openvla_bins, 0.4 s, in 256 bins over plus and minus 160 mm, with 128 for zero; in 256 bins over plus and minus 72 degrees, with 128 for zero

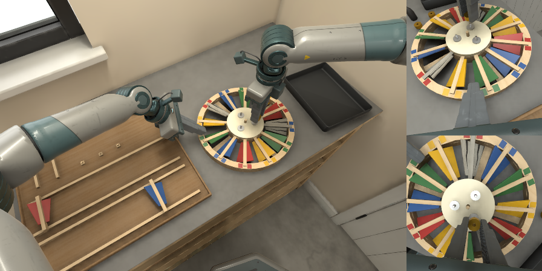R 170 -64 739, 3 51 86, 63 -68 38, 23. L -7 -16 760, 63 27 73, 23 84 -50, 0. Base. Camera 1549, -3 -51 -86

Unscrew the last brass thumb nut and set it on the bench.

187 129 116 130 161 185 1 128 128 128 128 128 128 0 128 128 128
